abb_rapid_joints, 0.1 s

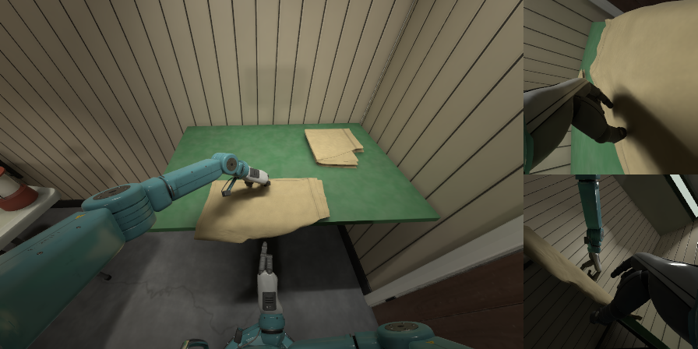R joints 22 12 -99 81 -86 -98 111, 349 -10 -4, 91 0 -42, 42 -1 91, 54, tips 15 -1 125, 15 94 126, 6 43 74. L joints 71 10 -80 50 88 -37 -69, 634 13 18, 42 2 -91, -4 100 0, 30, tips 15 -16 124, 15 -78 125, 6 -44 74. Torso joints 305. Base. Head 0 45. Camera 150 0 563, 71 0 -71, 0 -100 0
T_ROB_R: MoveAbsJ [22.0,11.6,-98.9,81.4,-86.3,-98.0,111.0], vmax, fine, tool0;
T_ROB_R: g_MoveTo 54.5;
T_ROB_R: Set_thumb [15.1,-0.9,124.5];
T_ROB_R: Set_index [15.1,94.0,125.5];
T_ROB_R: Set_middle [6.5,43.2,74.0];
T_ROB_L: MoveAbsJ [70.8,10.4,-79.8,49.9,88.2,-37.1,-69.1], vmax, fine, tool0;
T_ROB_L: g_MoveTo 29.9;
T_ROB_L: Set_thumb [15.3,-15.7,124.1];
T_ROB_L: Set_index [15.4,-77.7,125.1];
T_ROB_L: Set_middle [6.0,-43.6,74.3];
Set_torso [305.3];
Set_base [0.0,0.0,0.0];
Set_head [-0.1,45.0];

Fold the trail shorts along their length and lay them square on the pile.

T_ROB_R: g_MoveTo 54.4;
T_ROB_R: Set_thumb [15.2,-0.6,124.5];
T_ROB_R: Set_index [15.1,94.2,125.5];
T_ROB_R: Set_middle [6.4,43.2,74.1];
T_ROB_L: MoveAbsJ [70.4,10.0,-79.5,48.9,88.5,-37.0,-70.0], vmax, fine, tool0;
T_ROB_L: g_MoveTo 30.2;
T_ROB_L: Set_thumb [15.3,-17.9,124.2];
T_ROB_L: Set_index [15.3,-76.1,125.1];
T_ROB_L: Set_middle [6.0,-43.6,74.4];
Set_head [-0.2,45.0];
